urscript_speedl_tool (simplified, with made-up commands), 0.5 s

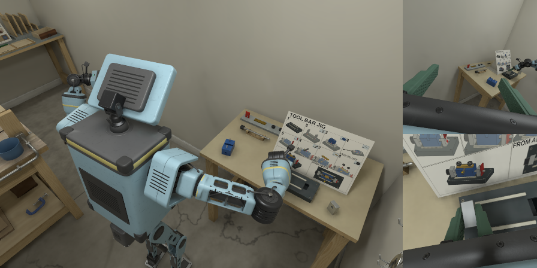R 378 1026 832, 37 80 47, 79 0 -61, 20. L -517 702 1226, 98 9 19, 19 1 -98, 110. Base. Camera 1125, -3 69 73, 100 5 0

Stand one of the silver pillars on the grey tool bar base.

right: speedl(in_tool([-0.007, 0.007, 0.015, 0.00, 0.00, 0.01]), a=5)
right: rq_move(254)
left: speedl(in_tool([0.000, 0.000, 0.000, 0.00, 0.00, 0.00]), a=5)
left: rq_move(0)
set_base([0.000, 0.000, 0.000])
